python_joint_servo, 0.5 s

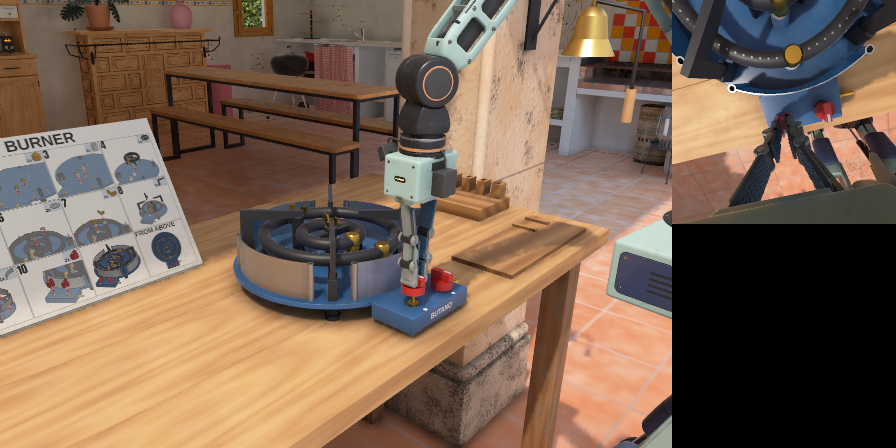R joints -10 31 39 121 -32 38 -118, 335 278 93, 1 1 -100, 13 -99 -1, 11. Torso joints 379. Base. Camera -223 879 462, 73 -59 -34, -63 -78 0
arm.servo_j([-0.166, 0.544, 0.681, 2.103, -0.555, 0.667, -2.053])
arm.gripper.move(0.011)
torso.move(0.379)
base.move(0.000, 0.000, 0.000)

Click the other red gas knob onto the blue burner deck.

arm.servo_j([-0.199, 0.560, 0.652, 2.110, -0.590, 0.639, -2.016])
arm.gripper.move(0.000)
